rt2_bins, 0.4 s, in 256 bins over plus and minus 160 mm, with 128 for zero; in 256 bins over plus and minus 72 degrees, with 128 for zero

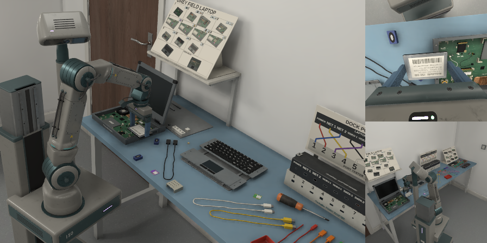R 87 414 82, 1 0 -100, -97 23 -1, 99. Base. Camera 1124 -801 1013, -49 73 -48, 80 59 8

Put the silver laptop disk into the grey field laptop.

0 40 144 128 128 128 128 48 128 128 128
